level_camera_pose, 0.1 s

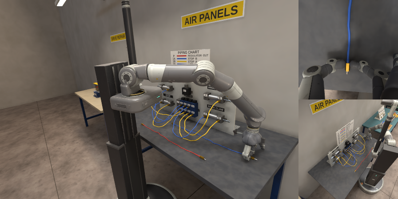R 545 692 820, 0 100 0, 77 1 63, 10, tips 0 -19 158, 30 125 156, 0 14 160, -30 125 156. Base. Camera 701, -3 31 95, 100 10 0
R636673455500600500577501563010t500500500i500500500m500500500r500500500 B500500500

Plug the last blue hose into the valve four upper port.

R636673455500600500577501563000t500502500m500496500
